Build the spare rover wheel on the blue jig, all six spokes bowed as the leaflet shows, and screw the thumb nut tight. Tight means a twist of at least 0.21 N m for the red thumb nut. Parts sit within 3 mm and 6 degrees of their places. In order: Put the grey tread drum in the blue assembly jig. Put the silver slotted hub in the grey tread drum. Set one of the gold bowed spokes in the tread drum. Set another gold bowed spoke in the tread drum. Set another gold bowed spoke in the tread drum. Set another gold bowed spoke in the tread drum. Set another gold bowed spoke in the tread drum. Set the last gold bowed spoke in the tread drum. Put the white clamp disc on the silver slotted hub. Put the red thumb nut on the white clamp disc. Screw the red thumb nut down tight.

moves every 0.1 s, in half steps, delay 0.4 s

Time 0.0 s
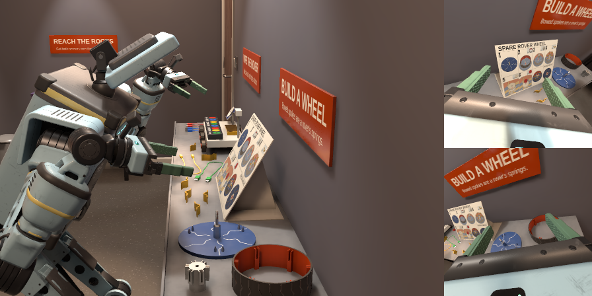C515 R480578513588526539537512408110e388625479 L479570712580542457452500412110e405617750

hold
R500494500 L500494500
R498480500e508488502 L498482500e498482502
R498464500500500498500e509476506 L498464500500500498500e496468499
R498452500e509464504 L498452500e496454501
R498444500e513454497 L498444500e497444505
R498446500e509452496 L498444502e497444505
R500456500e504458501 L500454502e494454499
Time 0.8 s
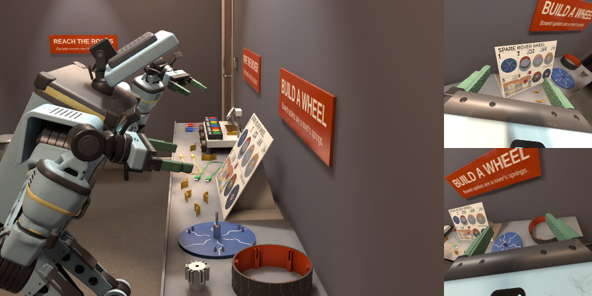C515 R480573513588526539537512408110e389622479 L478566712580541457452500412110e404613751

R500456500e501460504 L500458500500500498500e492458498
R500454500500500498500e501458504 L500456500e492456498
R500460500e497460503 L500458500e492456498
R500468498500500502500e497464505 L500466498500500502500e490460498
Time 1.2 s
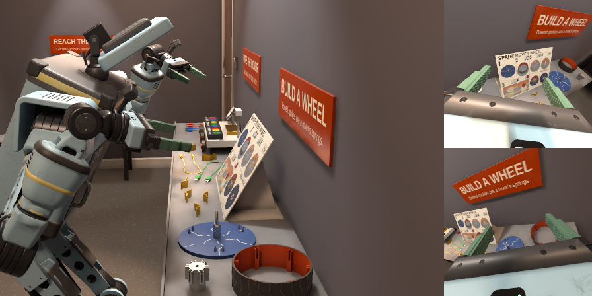C515 R479562513588525539537512408110e391612479 L478554712580541457452500412110e404601751

R502480498e493472513 L502480498e488470491
R504498501500500502500e494486511 L506498501499500504500e488486491
Re497498505
hold
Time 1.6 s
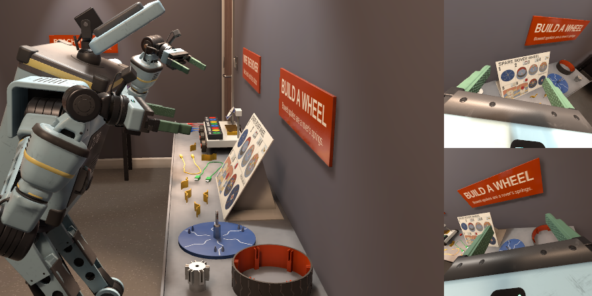C515 R479552513588525539538512408110e391603480 L478545712580541457452501412110e402592751

hold
hold
R512516492499504506496
R527538487497508512488
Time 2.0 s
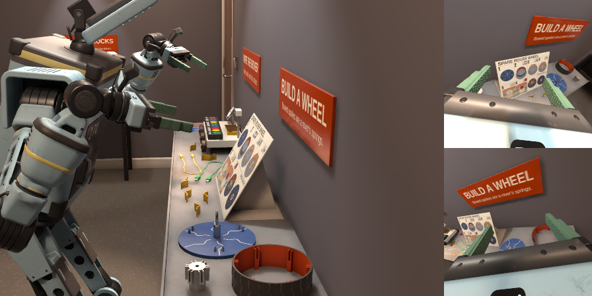C515 R480553513588526539537512408110e390602481 L479546712580542456452499412110e400590750

R541560480496510518500
R549574474495512523492
R553584471495514525500
R556588469493514525491
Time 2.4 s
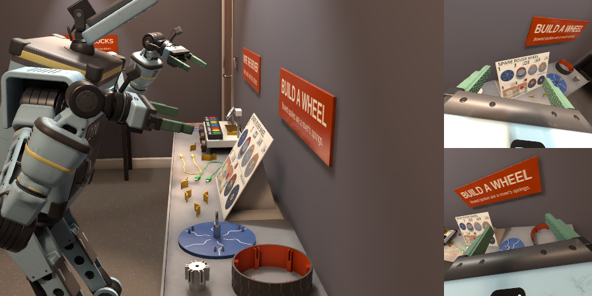C515 R483557512588530537534513407098e390601481 L479545712580542457452499412110e400590750

R558590467492516527500
R558588467492516527491
R558588467494516527500e536466485
R556590467494516527492e545472489
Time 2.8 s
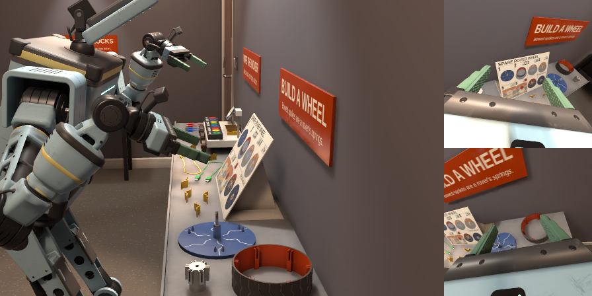C515 R494575506584548527523514404081e390597478 L479545712580542457452499412110e400590750

R554588467492516527500e552478495
R554590467492516527491e562496507
R556586467493516525500e571514521
R556588469495516525492e577526533
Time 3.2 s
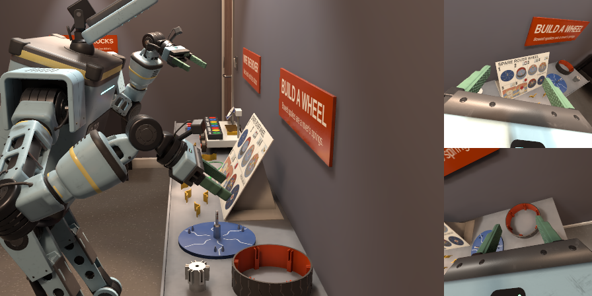C515 R507594500574565515510512401064e398589475 L479545712580542457452500412110e400590750

R553586471494516527500
R551582472495514525495
R544570477495512522500
R534554483496510518500
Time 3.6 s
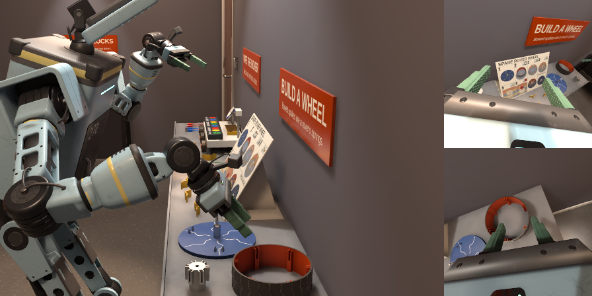C515 R519614493561579503496507400047e412591479 L479545712580542457452499412110e400590750

R525534489496508511500
R516520493497504505500
R507510497500502502500
R502504500500500500497
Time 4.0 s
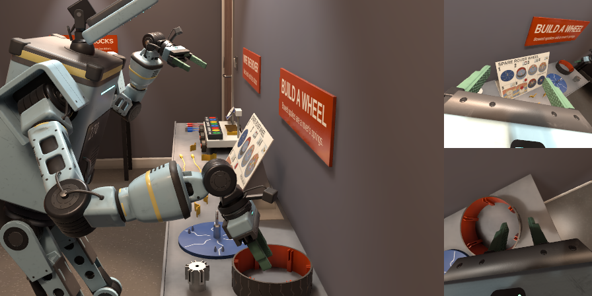C515 R529630488546589495487502401042e427594487 L479545712580542457452499412110e400590750

R500498500500500500497
R500498500
hold
hold
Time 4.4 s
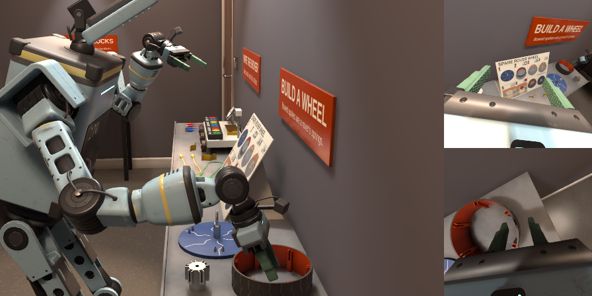C515 R531633487544590493485500401039e430594489 L479545712580542457452499412110e400590750

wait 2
R502516509500498500493
R503532515500498500491
R502542511500498500500
R502544502500500498497
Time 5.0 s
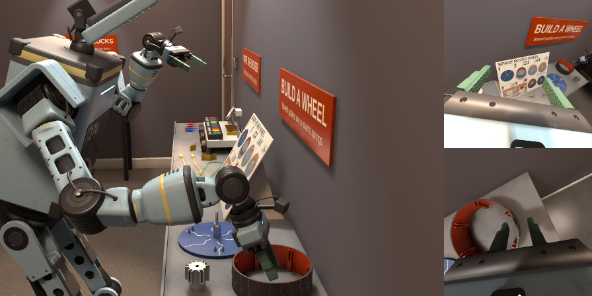C515 R531633487544590493485500401039e430594489 L479545712580542457452499412110e400590750

R500546500
R500544500500500500500
R500534500
R500524500
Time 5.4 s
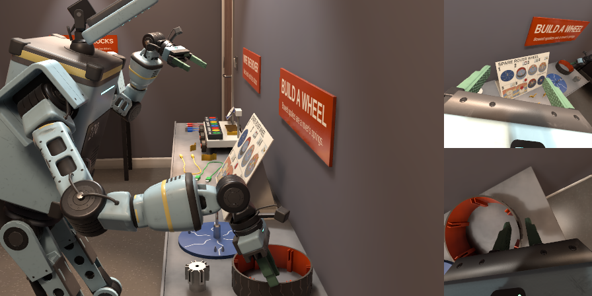C515 R531641489544590494486500401027e430597491 L479545712580542457452499412110e400590750

R500512500
R500504500
hold
R500500500500500500473
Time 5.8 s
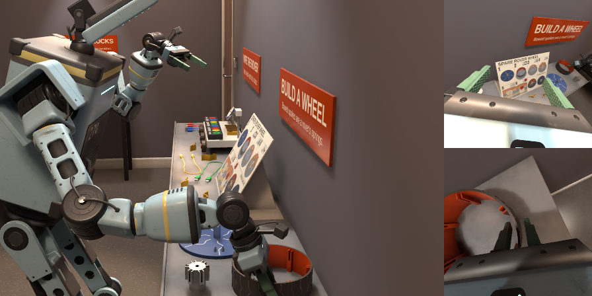C515 R531649489544590494486500401027e430599493 L479545712580542457452499412110e400590750

hold
hold
hold
hold
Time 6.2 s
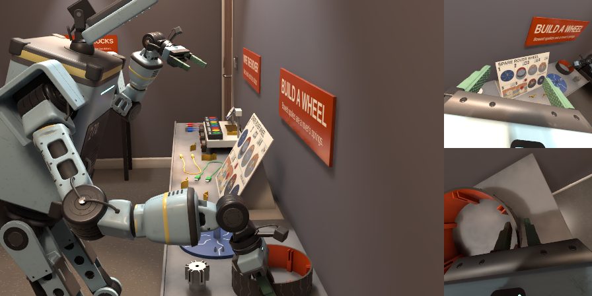C515 R531649489544590494486500401018e430600493 L479545712580542457452499412110e400590750

hold
R500478500
R500454500
R502422502
R497406505502498498500e505476487
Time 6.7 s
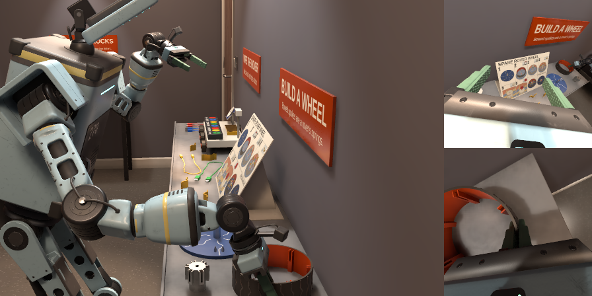C515 R531649489544590494486499401006e430600493 L479545712580542457452499412110e400590750

R493400523502492498500e505478487
R488410545502486500500
R482434572504478501500
R478456593504472501500
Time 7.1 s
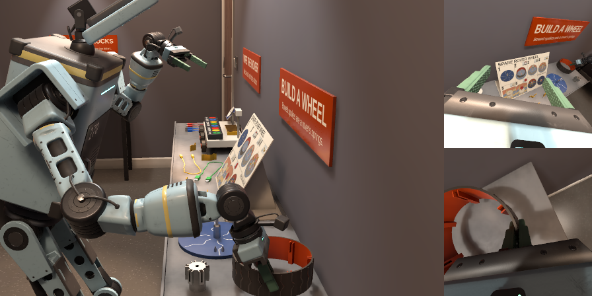C515 R531638489544590493487499401006e430596490 L479545712580542457452499412110e400590750

R474476603502468500500
R473486607502466500500
R473490609504466501500
R472490611504466501500
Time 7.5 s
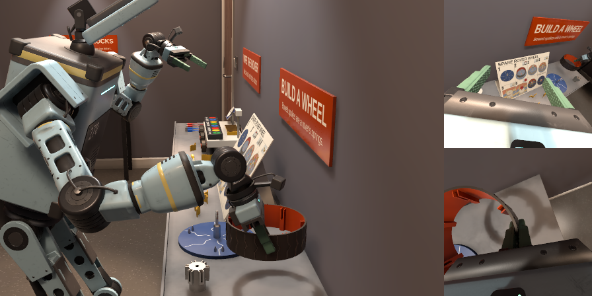C515 R527621503544590500503499400006e430593488 L479545712580542457452499412110e400590750

R473490609503464503500
R473492607503466503500
R471504606504466501500e518522530
R473520598504468501500
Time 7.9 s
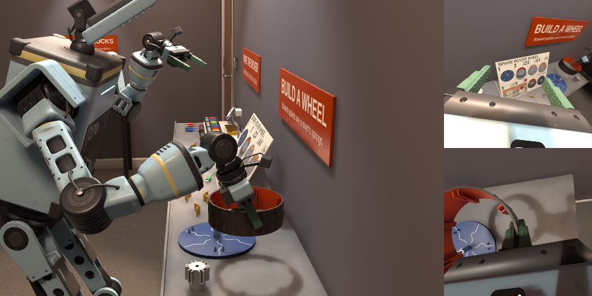C515 R522618523543590509524499403006e431595490 L479545712580542457452499412110e400590750

R480552573503478503500
R488574545503486503500
R493578521
R499562506
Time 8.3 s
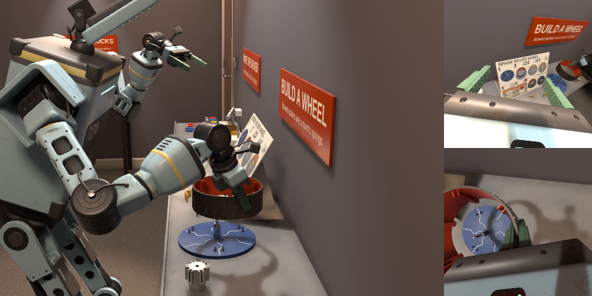C515 R515619549538590521551499414006e435599496 L479545712580542457452499412110e400590750

R498542500
R498526500
R498510500
hold
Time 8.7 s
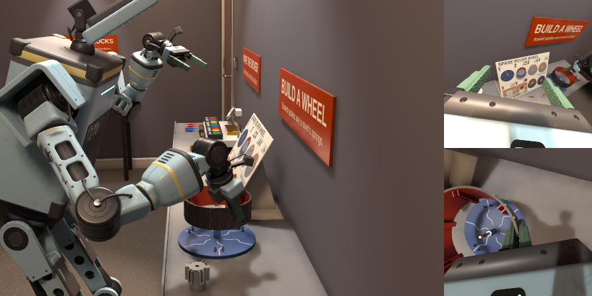C515 R513633555536590524557499417006e432605499 L479545712580542457452499412110e400590750

R500496500504500501500
hold
R498498500503500503500
hold
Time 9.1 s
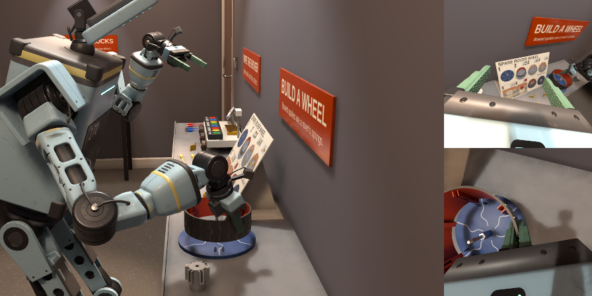C515 R513639555536590524557499417006e431606499 L479545712580542457452499412110e400590750

hold
hold
R498502502504498501500
R497506503504496499500
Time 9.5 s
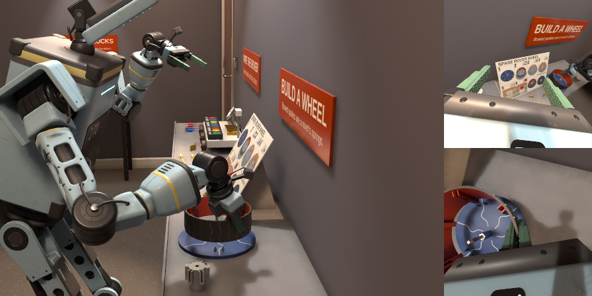C515 R513639555536590525557500418006e431606499 L479545712580542457452499412110e400590750

R498508502
R498508500
R500510500
R500510502
R498508502
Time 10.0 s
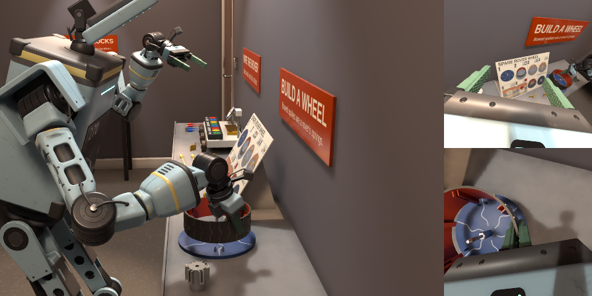C515 R513640555536589526558500419006e430606499 L479545712580542457452499412110e400590750

R498508502
R500508500
R500508500
R500508502
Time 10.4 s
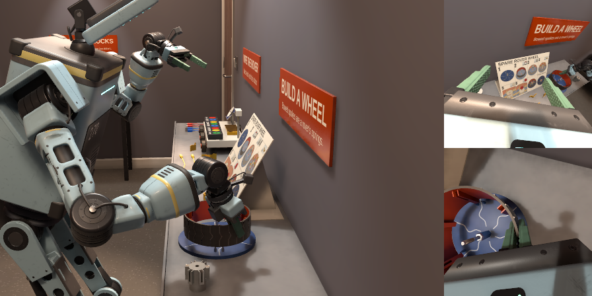C515 R513642555536589526558500419006e429607499 L479545712580542457452499412110e400590750

R498510502
R500510502
R500508500
R500498500
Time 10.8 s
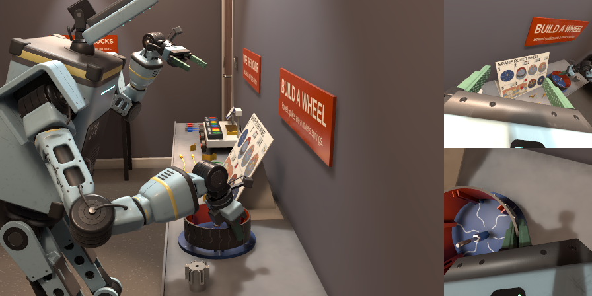C515 R513645555536589526558500419006e429608500 L479545712580542457452499412110e400590750

hold
hold
hold
hold
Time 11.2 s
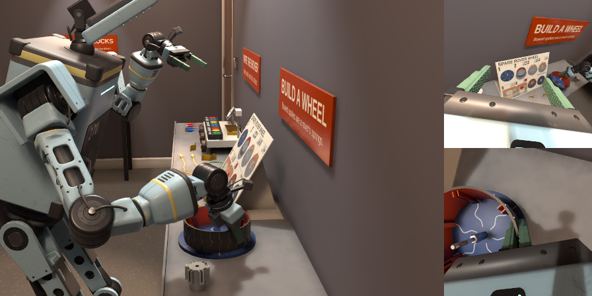C515 R513646555536589526558500419006e428608500 L478545712580542457452499412110e400590750

hold
R500500500500500500520
hold
hold
hold
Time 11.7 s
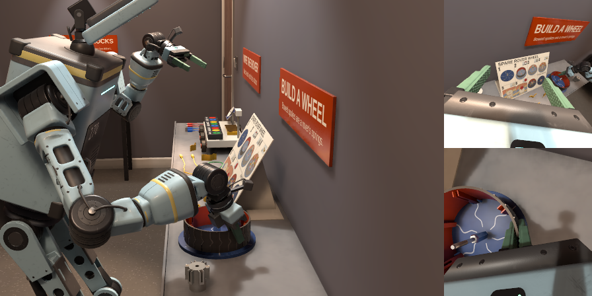C515 R513646555536589526558500419006e428608500 L479545712580542457452499412110e400590750

hold
hold
R498480500
R498458500
R498434498
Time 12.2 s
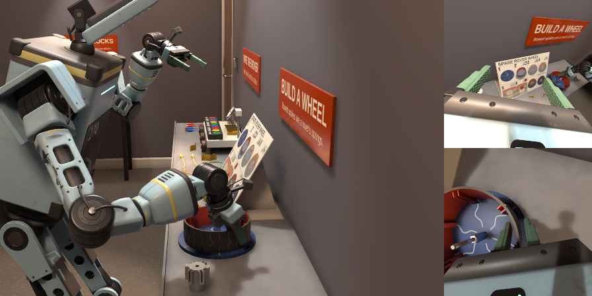C515 R513646555536589526558500419026e428608500 L479545712580542457452499412110e400590750

R496426491500504498510
R482448468501516494500
R467480444502526492517
R462500430502532490500
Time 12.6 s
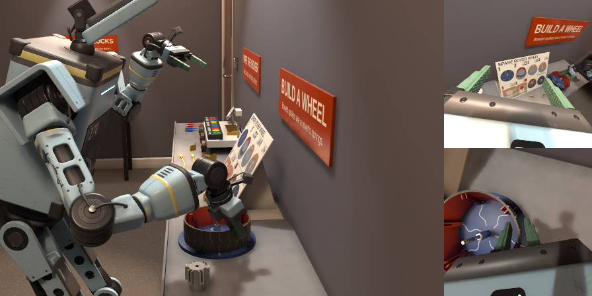C515 R513638555536589526558501419026e430606498 L479545712580542457452499412110e400590750

R462506428503534488509
R462508428503534488500
R462508428502532490510
R462508428502532490500e425482468
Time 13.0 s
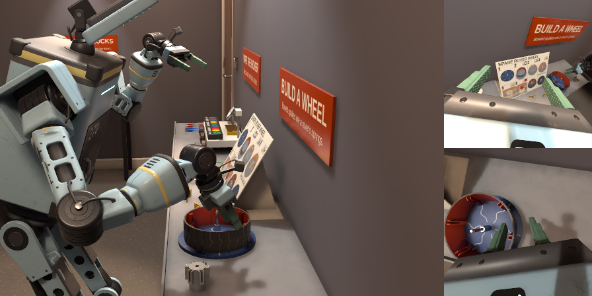C515 R507631544545587521543499410046e421603490 L479545712580542457452499412110e400590750

R462508428501532488508
R462508430500532490500
R465506435502530490505
R471506447502524492500
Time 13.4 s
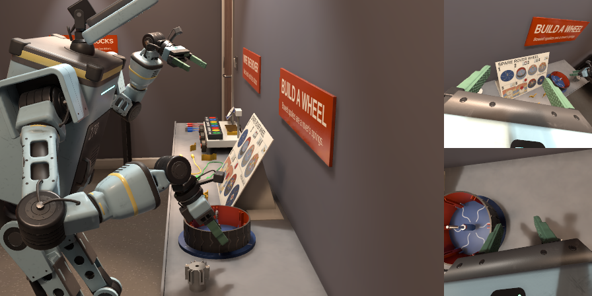C515 R499633528556582510519499402065e404599481 L479545712580542456452499412110e400590750

R476506458499520494500
R484504470499514496500
R490504481500508498500
R496502491500504498500
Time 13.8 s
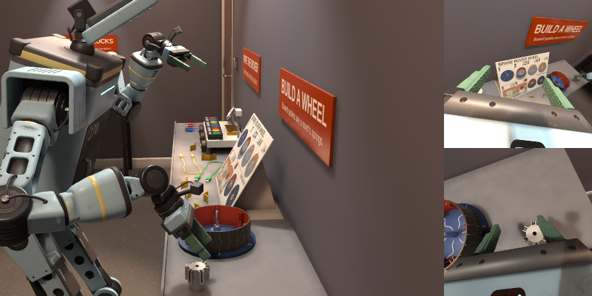C515 R491634514562578498498500400078e390593476 L478545712580542457452499412110e400590750

R498500498500502500503
R500500500500500500500
hold
R500500500
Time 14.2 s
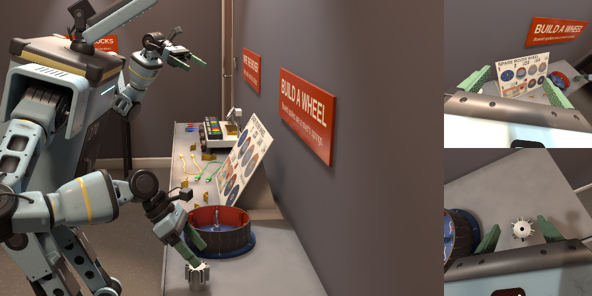C515 R489635510564576494490500401078e386593476 L479545712580542457452499412110e400590750

hold
hold
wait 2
R500516498500498500493
R499532496500498500490
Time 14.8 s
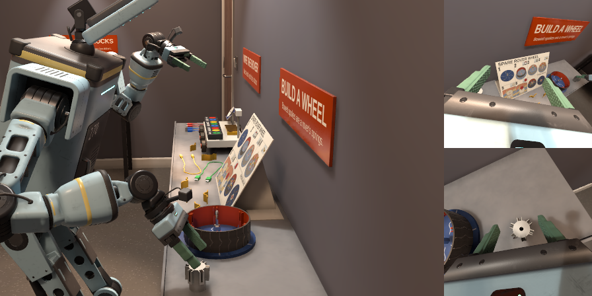C515 R489635510564576494490500401081e386593476 L479545712580542457452499412110e400590750

R498542498
R500540500
R500532498
R500522500e500504502
Re500498500
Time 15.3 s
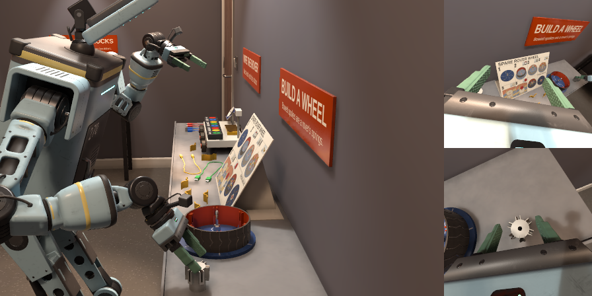C515 R489641509564577494491500400071e385595477 L479545712580542457452499412110e400590750

R500502500
hold
R500502500500500500460
R500500500500500500460
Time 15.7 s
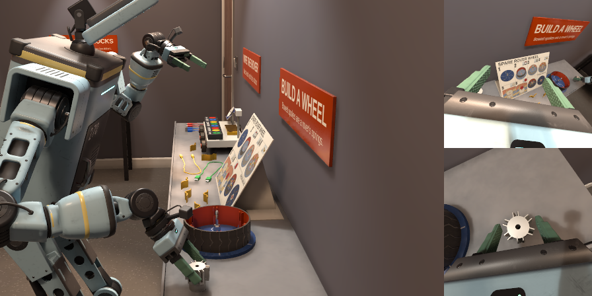C515 R489646509564576494491500400071e384597479 L479545712580542457452499412110e400590750

R500500500500500500460
R500500500500500500460
R500500500500500500490
R500500500500500500490
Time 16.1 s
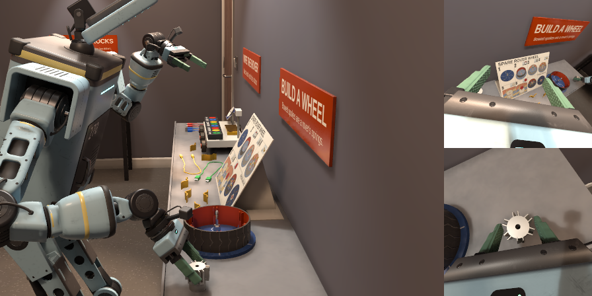C515 R489646509564576494491500400055e384597479 L479545712580542457452499412110e400590750

R500500500500500500490
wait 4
R500478500
R501454504500498500500
R504430519500494500500
R506420538500488500500
R511428564500480500500
R514448587500472500500
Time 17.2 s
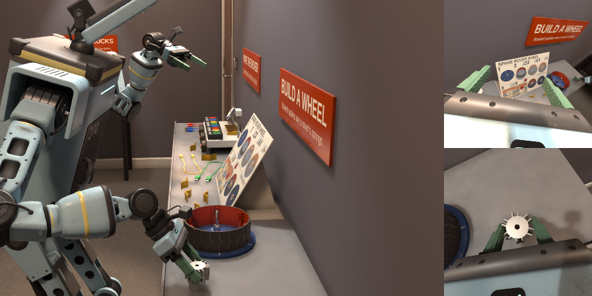C515 R489643509564576494491500400055e385595477 L479545712580542457452499412110e400590750

R517466602500468500500
R520476609500466500500
R520480609500466500500
R517480610500464498500
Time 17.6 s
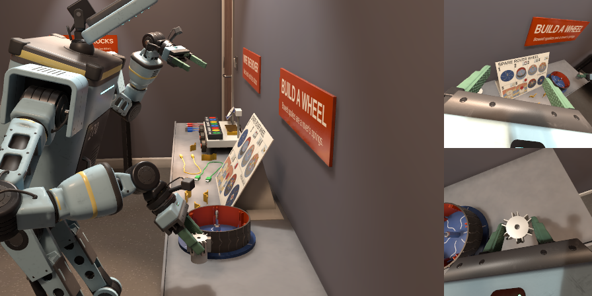C515 R491627522564577503506500400055e393592476 L479545712580542457452499412110e400590750

R517480610502464498500
R518482608502466500500
R517482602500468500500
R513486591500470500500
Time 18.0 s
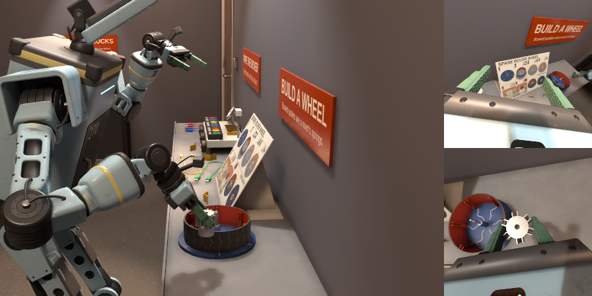C515 R494622543562577517528499404055e408601484 L479545712580542457452499412110e400590750

R509508563502480500500
R505530536502488500500
R501544515
R500546502
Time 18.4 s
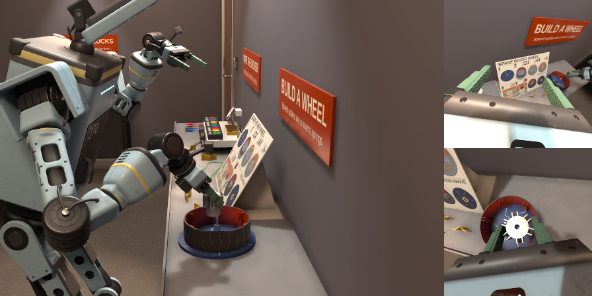C515 R498618567556576533551499414055e423607495 L479545712580542457452499412110e400590750

R500540500
R500526500
R500512500
hold
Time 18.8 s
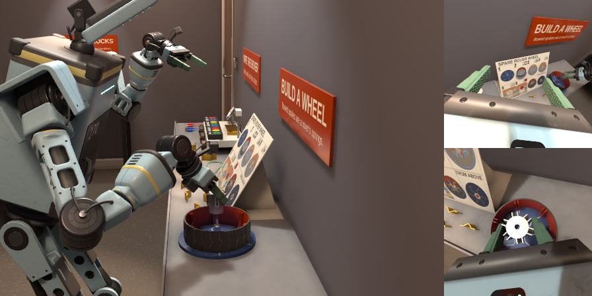C515 R499625574553576537558500418055e422610498 L479545712580542457452499412110e400590750

hold
hold
hold
hold
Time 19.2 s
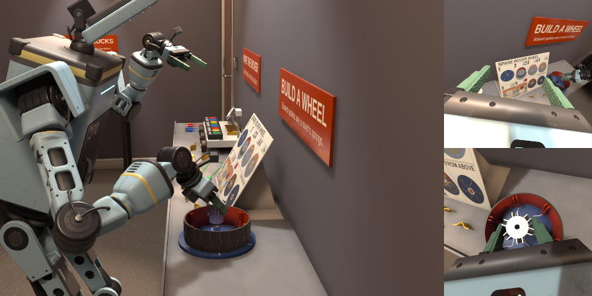C515 R499630574553576537558500418055e420611498 L479545712580542457452499412110e400590750

hold
R500502500
R502506500500500498500
R502508500
R502508500
R500510500
R500512500
R500512500
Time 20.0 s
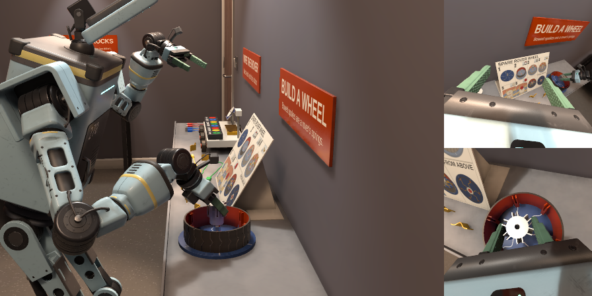C515 R499632574554576537558500418055e420612498 L479545712580542457452499412110e400590750

R500510500
R500512500
R500510500
R500510498
